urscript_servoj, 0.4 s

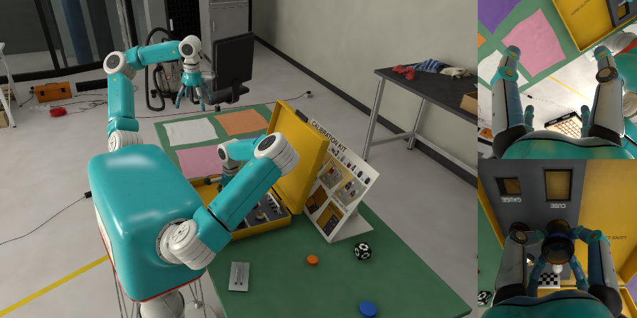R joints 124 24 -99 105 116 -61 60, 334 28 88, 0 0 -100, 82 57 0, 42, tips 0 -28 123, 29 0 123, 0 28 123, -27 0 123. L joints 156 85 -118 104 -47 103 -48, 350 334 358, 0 0 -100, 0 -100 0, 126, tips 0 73 123, 73 0 123, 0 -73 123, -73 0 123. Torso joints 339. Base. Camera -164 -861 952, 42 71 -56, 86 -52 -1
servoj([2.1632, 0.4205, -1.7321, 1.8392, 2.0260, -1.0638, 1.0558]) # right
rq_move(170) # right
set_thumb([0.000, -0.028, 0.123]) # right
set_index([0.029, 0.000, 0.123]) # right
set_middle([0.000, 0.028, 0.123]) # right
set_ring([-0.027, 0.000, 0.123]) # right
servoj([2.7265, 1.4878, -2.0636, 1.8083, -0.8230, 1.8022, -0.8381]) # left
rq_move(0) # left
set_thumb([0.000, 0.073, 0.123]) # left
set_index([0.073, 0.000, 0.123]) # left
set_middle([0.000, -0.073, 0.123]) # left
set_ring([-0.073, 0.000, 0.123]) # left
set_torso([0.339])
set_base([0.000, 0.000, 0.0000])

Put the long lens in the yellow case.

servoj([2.1478, 0.4099, -1.7458, 1.8409, 2.0044, -1.0472, 1.0659]) # right
rq_move(200) # right
set_thumb([0.000, -0.015, 0.118]) # right
set_index([0.011, 0.000, 0.116]) # right
set_middle([0.002, 0.011, 0.117]) # right
set_ring([-0.012, 0.000, 0.116]) # right
set_base([0.000, 0.000, 0.0004])
